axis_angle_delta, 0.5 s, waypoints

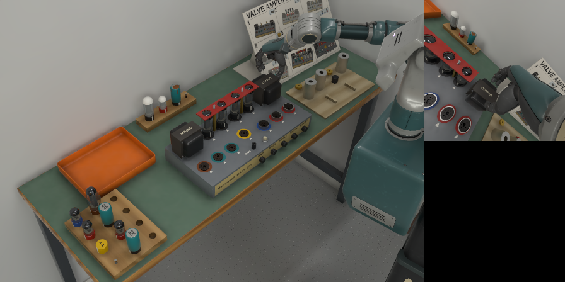R 567 -300 183, 2 1 -100, 100 1 2, 52, tips 15 13 124, 23 80 125, 7 80 125, -10 41 66, -21 39 58. Base. Camera -108 866 1175, 44 -56 -70, -79 -62 0

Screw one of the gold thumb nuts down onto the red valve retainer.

position: -4.2 -18.9 -5.0; rotation: -0.06 0.02 1.00 10.0; gripper: 5.2; thumb: 0.0 0.0 0.0; index: 0.0 0.0 0.0; middle: 0.0 0.0 0.0; ring: 0.0 0.0 0.0; little: 0.0 0.0 0.0
base: 0.0 0.0 0.0
